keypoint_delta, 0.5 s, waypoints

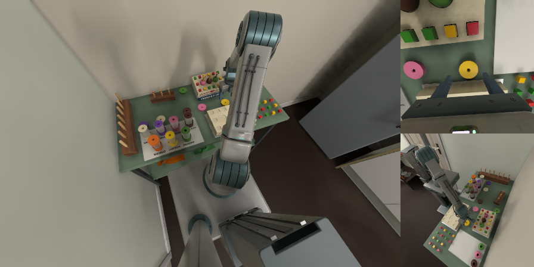R 171 662 642, 0 100 0, 94 0 33, 74. Base. Camera 733, 0 88 48, 100 0 0

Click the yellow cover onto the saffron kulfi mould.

R503557503500499500500499500 B500500500
